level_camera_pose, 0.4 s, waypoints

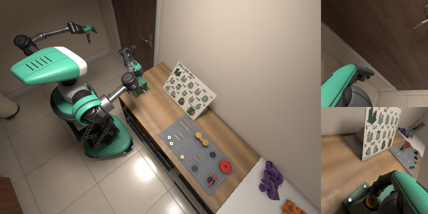R -119 1033 868, -2 100 3, 87 3 -50, 36, tips 15 21 125, 24 72 125, 6 72 125, -10 40 63, -21 39 57. L -526 929 1151, 7 98 20, -34 21 -92, 96, tips 15 12 123, 21 -106 124, 4 -106 125, -13 -107 122, -28 -104 102. Base. Camera 1187, 7 88 46, 100 -7 0
R470758467498600503587503450036t500500500i500500500m500500500r500500500l500500500 L368732538507598520466521408096t500500500i500500500m500500500r500500500l500500500 B500500500

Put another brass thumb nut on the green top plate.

R471753465m500501500r500500503l500500502 L369732538
